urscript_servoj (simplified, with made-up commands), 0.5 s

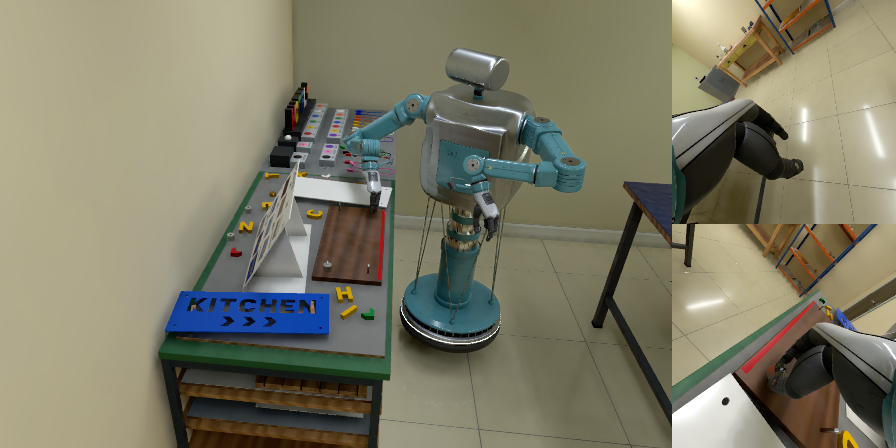R joints 29 51 -27 128 52 -74 10, 434 -206 876, 0 0 -100, 78 62 0, 9, tips 16 30 124, 16 63 125, 6 45 63. L joints 95 39 -93 119 61 -115 137, 468 226 936, 0 0 -100, -46 -89 0, 24, tips 16 -19 125, 15 -74 126, 7 -43 74. Torso joints 270. Base. Camera 1955 671 1820, -71 -49 -50, -58 82 2
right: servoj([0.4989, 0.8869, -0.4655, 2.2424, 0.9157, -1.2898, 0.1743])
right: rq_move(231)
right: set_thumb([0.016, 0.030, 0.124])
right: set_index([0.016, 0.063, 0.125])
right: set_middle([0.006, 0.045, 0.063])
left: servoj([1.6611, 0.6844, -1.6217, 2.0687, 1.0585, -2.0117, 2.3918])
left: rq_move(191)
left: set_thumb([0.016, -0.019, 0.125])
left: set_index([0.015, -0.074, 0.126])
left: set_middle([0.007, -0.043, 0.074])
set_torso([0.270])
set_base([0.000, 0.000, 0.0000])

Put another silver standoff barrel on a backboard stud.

right: servoj([0.4779, 0.8836, -0.4731, 2.2295, 0.8966, -1.2640, 0.1643])
right: rq_move(255)
right: set_thumb([0.018, 0.045, 0.120])
right: set_index([0.018, 0.048, 0.120])
left: rq_move(189)
left: set_middle([0.007, -0.044, 0.073])
